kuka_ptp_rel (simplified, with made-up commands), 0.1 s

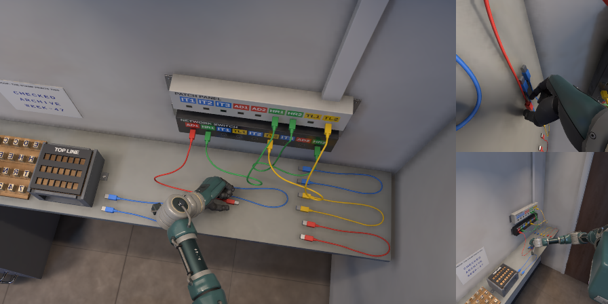R joints 34 43 -52 86 0 -74 34, 591 -348 864, -4 -63 -77, 100 -6 0, 14, tips 15 26 124, 15 66 125, 7 43 74, -10 40 66, -21 39 59. Torso joints 790. Base. Camera 246 -401 2076, 38 6 -93, 15 -99 0

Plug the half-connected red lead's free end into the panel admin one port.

PTP_REL {A1 0.09, A2 -0.23, A3 0.06, A4 -0.16, A5 -0.17, A6 -0.48, A7 0.22}
GRIP(10.2)
SET_thumb({thumb_x -0.2, thumb_y 4.1, thumb_z 0.0})
SET_index({index_x 0.1, index_y -3.6, index_z -0.2})
